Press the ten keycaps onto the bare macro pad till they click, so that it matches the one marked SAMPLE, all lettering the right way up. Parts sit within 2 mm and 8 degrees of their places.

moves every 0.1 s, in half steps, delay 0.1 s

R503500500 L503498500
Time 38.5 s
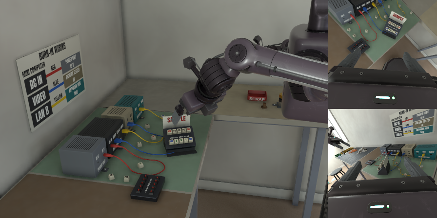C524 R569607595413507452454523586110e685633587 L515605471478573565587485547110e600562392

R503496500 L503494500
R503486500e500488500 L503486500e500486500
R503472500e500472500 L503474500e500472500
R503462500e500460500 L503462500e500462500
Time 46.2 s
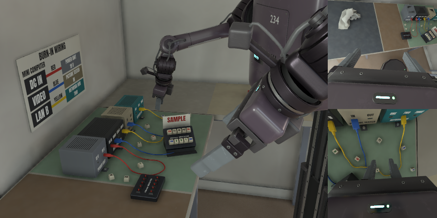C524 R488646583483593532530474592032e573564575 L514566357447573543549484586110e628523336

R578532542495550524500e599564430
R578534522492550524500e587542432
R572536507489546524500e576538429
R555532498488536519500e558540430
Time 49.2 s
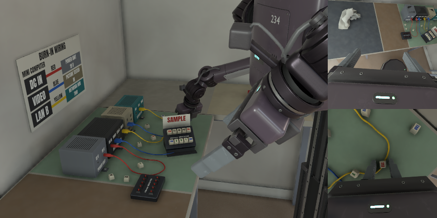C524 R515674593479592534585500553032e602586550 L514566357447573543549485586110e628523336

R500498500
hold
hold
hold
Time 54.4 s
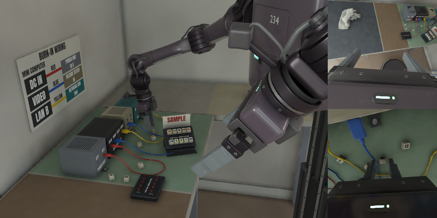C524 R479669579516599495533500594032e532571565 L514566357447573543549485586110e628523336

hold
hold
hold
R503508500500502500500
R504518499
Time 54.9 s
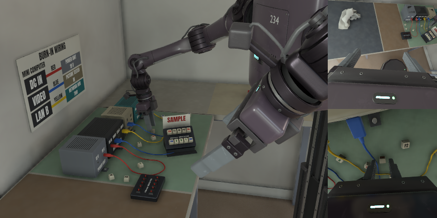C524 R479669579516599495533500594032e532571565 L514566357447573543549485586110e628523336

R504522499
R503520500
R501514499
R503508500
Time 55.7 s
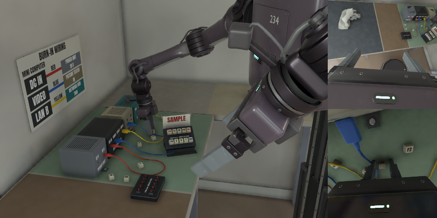C524 R480675579516598494534500594032e530573563 L514566357447573543549485586110e628523336

hold
hold
hold
hold
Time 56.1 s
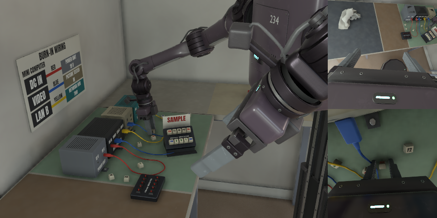C524 R480675579516599494534501594025e530573563 L514566357447573543549485586110e628523336

hold
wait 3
R503486497
R504474499503504500500
R508468506513516496500
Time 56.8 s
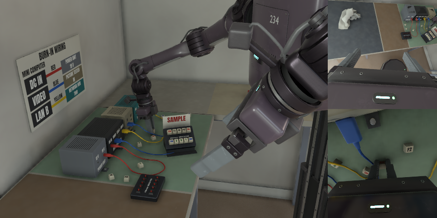C524 R480674579516599494534501594017e531573563 L514566357447573543549485586110e628523336

R511466512526530495500
R512472516535540497500
R515482519541548497500
R516488520547552500500
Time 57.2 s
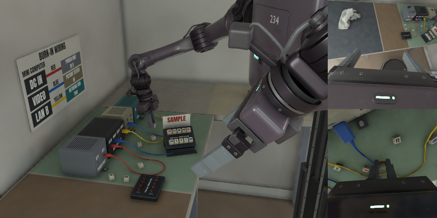C524 R481668581518598508552484584017e535570567 L514566357447573543549485586110e628523336

R515490519548552504500
R518494519549550509500
R516494520549548512500
R516496520549546514500e484514485
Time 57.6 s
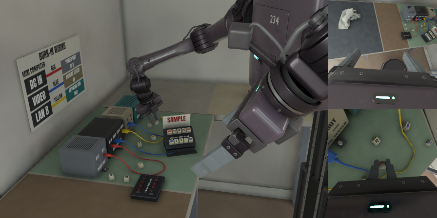C524 R484666586523591534579462548017e535571566 L514566357447573543549485586110e628523336

R515498519546542517500e471500486
R514498517543538517500e464494485
R514498515542534518500e458490482
R514500515540530520500e455490479
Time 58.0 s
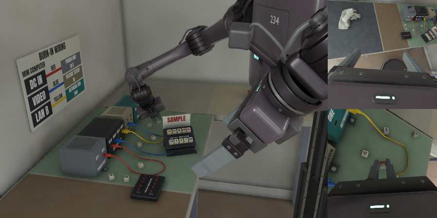C524 R487665590527579555593463507017e530572563 L514566357447573543549485586110e628523336

R514500515539528521500e456494473
R515502516539528524500e456502467
R515504516539526524500e456508459
R512504513533520521500e463512461
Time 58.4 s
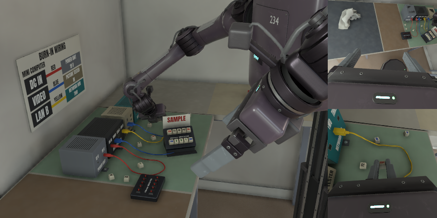C524 R490666593529564571596482477017e521571558 L514566357447573543549485586110e628523336

R508506509526514516500
R507516507515508510500
R506524503
R503524500
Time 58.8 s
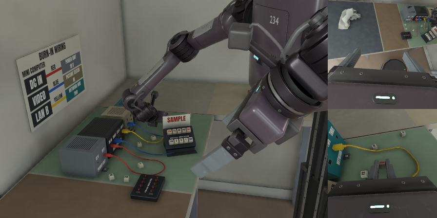C524 R491668596530553579593500464017e515574551 L514566357447573543549484586110e628523336

R503518500500500500500
R501510499
R501504499
R503502500
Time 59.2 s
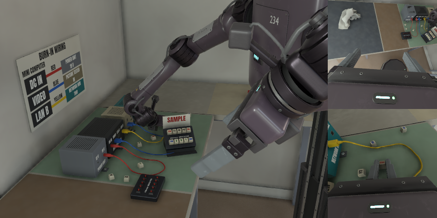C524 R491672596531553579593500464017e515577548 L514566357447573543549485586110e628523336

R503500500
hold
hold
R501498499500500500515
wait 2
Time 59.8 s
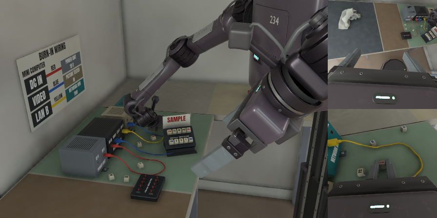C524 R491673596530553579593500464017e515577547 L514566357447573543549485586110e628523336

hold
hold
hold
R503494500
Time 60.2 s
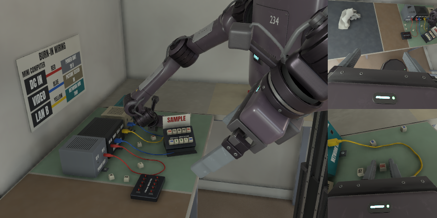C524 R491673596531553579593500464032e515577547 L514566357447573543549484586110e628523336

R503482500
R498468504497496500500
R493458512490490498500
R487454521480482494500
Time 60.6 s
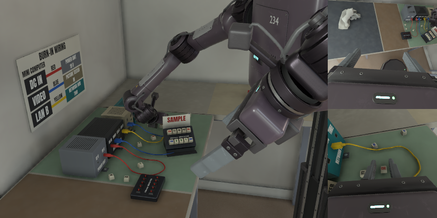C524 R490668596529555579594499466032e516575551 L514566357447573543549484586110e628523336

R481460529472470491500
R478470532468460492500
R479476528468456492500
R482482519469452493500
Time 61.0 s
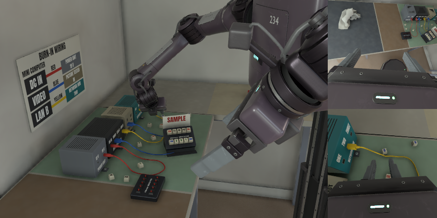C524 R486660602514569571599488491032e524561565 L514566357447573543549484586110e628523336

R485488514472448493500
R491492508475446496500
R496496501477444499500
R502498496480442502500
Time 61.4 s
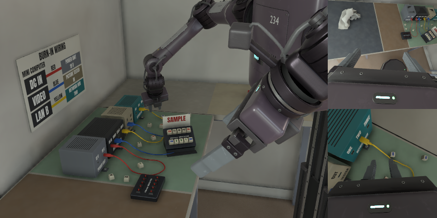C524 R483658605493582557594486532032e539548575 L514566357447573543549484586110e628523336

R505502487484440504500
R512506481490438507500
R516510474493440510500
R521516470495444513500
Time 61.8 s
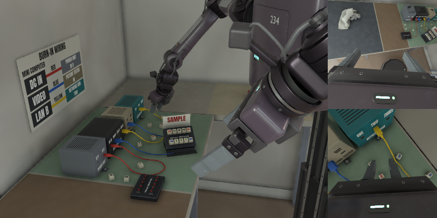C524 R484659602468586539570494571032e552539579 L514566357447573543549485586110e628523336

R522522465498448513500
R522526468500458511500
R516528479501472510500
R509524486501484507500
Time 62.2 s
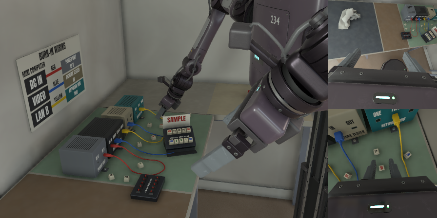C524 R488663596451584524544499590032e555537579 L514566357447573543549485586110e628523336

hold
R503502500
R503500500500500500500
hold
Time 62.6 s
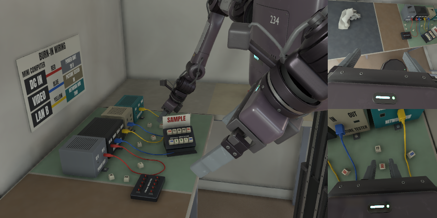C524 R489667594447582521537500593032e553539579 L514566357447573543549485586110e628523336

hold
R502510496500496500500
R502520493500494500500
R503526494
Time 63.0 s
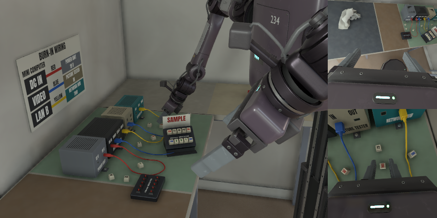C524 R489669593447582520535500594032e553540579 L514566357447573543549485586110e628523336

R503522500
R503514500
R503508500
hold
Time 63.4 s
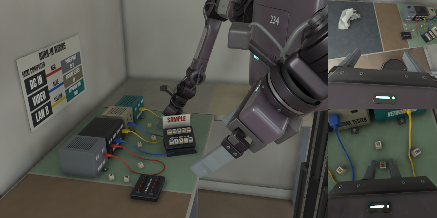C524 R489673593447582520535500594032e550543578 L514566357447573543549485586110e628523336

hold
R500498500500500500468
hold
R501498499
hold
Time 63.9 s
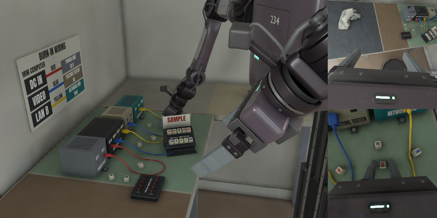C524 R489673593447582520535500594032e549544578 L514566357447573543549485586110e628523336

hold
hold
hold
hold
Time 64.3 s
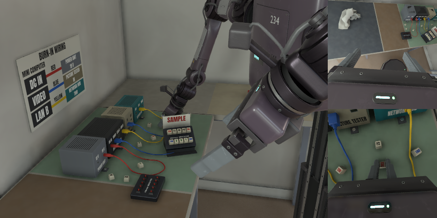C524 R489673593447582520535500594017e549544578 L514566357447573543549485586110e628523336

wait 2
R501486499
R500472497
R500450486501494499500
R498432469502488496500e549452506
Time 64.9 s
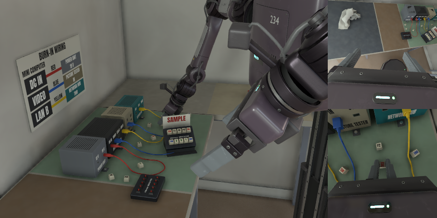C524 R489671593447582520535500594016e551542578 L514566357447573543549485586110e628523336

R493428443502480490500e551452502
R490436416500470486500e537460498
R489450401502462484500e526474498
R487460395500458486500
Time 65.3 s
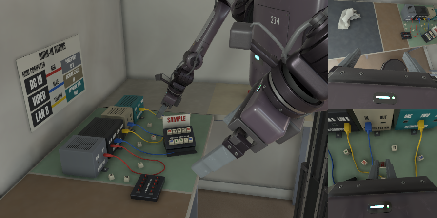C524 R487655579451586511516496599016e561531579 L514566357447573543549485586110e628523336

R485468391499458487500
R490476389499456487500
R488482388499454490500
R487486386497454491500
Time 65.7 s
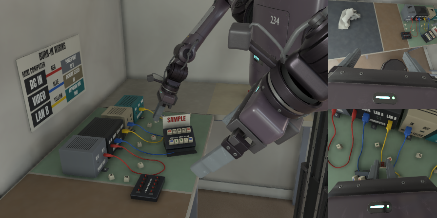C524 R484649555458591496483496598016e561530579 L514566357447573543549484586110e628523336

R485490385496454493500
R485492385495454494500
R487496386494456497500
R487498386494456500500
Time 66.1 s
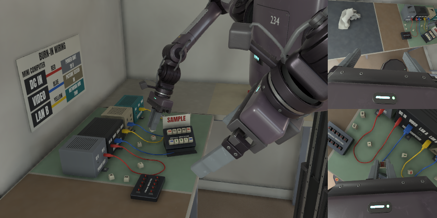C524 R481647529466592480450500586016e554536579 L514566357447573543549484586110e628523336

R487500386491454503500
R487504389491454503500
R487510392490456504500
R485512391490458507500e436544472
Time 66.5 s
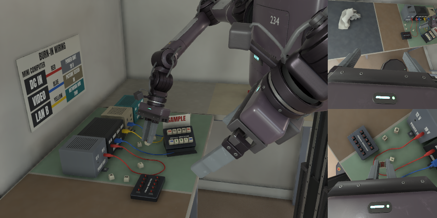C524 R478647508474591467426503567016e543546576 L514566357447573543549485586110e628523336

R488518391488458508500
R487522395490460510500
R490532405490464510500
R493536416490468510500
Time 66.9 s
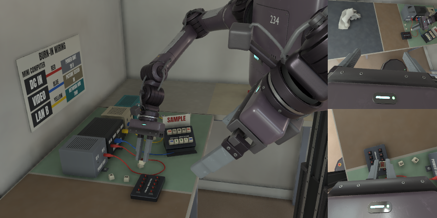C524 R475652481483586451407502537016e529556569 L514566357447573543549484586110e628523336

R496540443493478507500
R498538469496488504500
R500522489
R501506499
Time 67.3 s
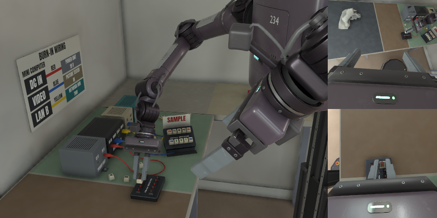C524 R474661469487583445403500522016e521565561 L514566357447573543549484586110e628523336

hold
hold
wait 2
R500500503
hold
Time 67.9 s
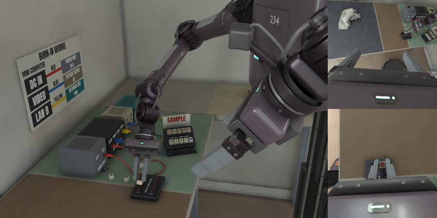C524 R474661469487583445403500523016e521566561 L514566357447573543549484586110e628523336

hold
hold
R497512500
R492524500499498501500
R493526498
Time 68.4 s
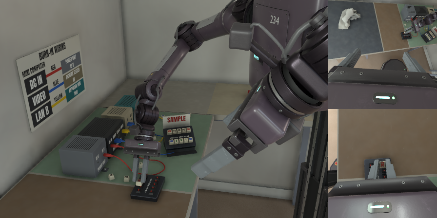C524 R473663470487583445403500523016e521566560 L514566357447573543549484586110e628523336

R499518499
R501512501
R503510503
R503512500
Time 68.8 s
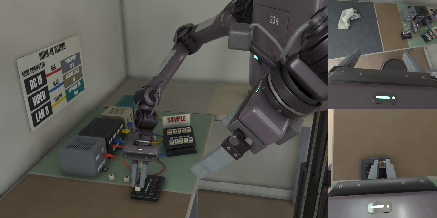C524 R472667469487582444402500522016e520569558 L514566357447573543549484586110e628523336

R503516500
R501520501
R501524501
R501526501
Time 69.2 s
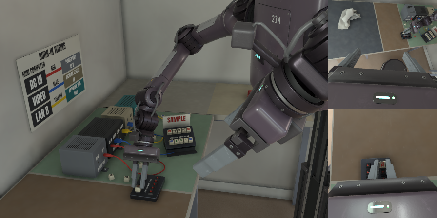C524 R472668469487581443402499522017e520569558 L515566357447573543549485586110e628523336

R503526503
hold
hold
R503514503
R503502503
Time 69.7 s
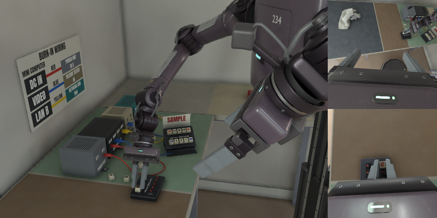C524 R472668469487581443402499522017e520570557 L515566357447573543549485586110e628523336

R503494500
R503490500
R503488500
hold
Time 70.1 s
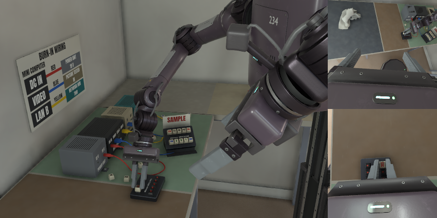C524 R472668469487582445402500522017e520569558 L513566357447573543549484586110e628523336

hold
hold
R500502500
R501506501500500500515
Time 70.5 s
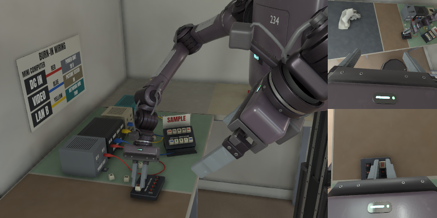C524 R472667469487582445402500522017e520569558 L514566357447573543549484586110e628523336

hold
hold
hold
hold
hold
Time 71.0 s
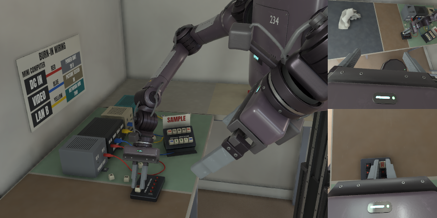C524 R472668469487582445402500522017e520569558 L514566357447573543549484586110e628523336

hold
hold
R501498501
R500486500
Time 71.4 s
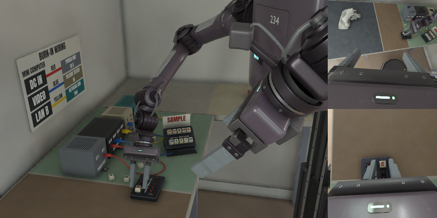C524 R472668469487582445402500522032e520569558 L514566357447573543549484586110e628523336

R500472506
R505466534506502497500
R508466570514502495500
R505472596520500495500
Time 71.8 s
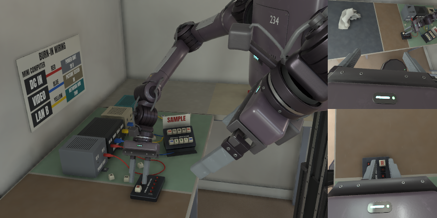C524 R472663472487583446403500523032e521566561 L514566357447573543549484586110e628523336

R506480612521500494500
R506488618521500494500
R505492619524500494500
R507494619524500494500
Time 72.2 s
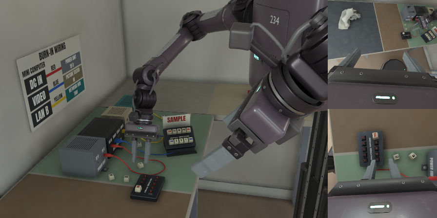C524 R473658495491591460403500523032e527557568 L514566357447573543549484586110e628523336

R507494619524500494500
R509498621524500494500
R506498620524502494500
R506500620524502494500
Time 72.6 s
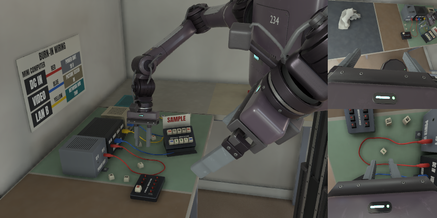C524 R474658522495597477403500523032e532552571 L514566357447573543549484586110e628523336

R507502619524500494500
R509504618526500492500
R507504619526502492500
R506506618524502494500
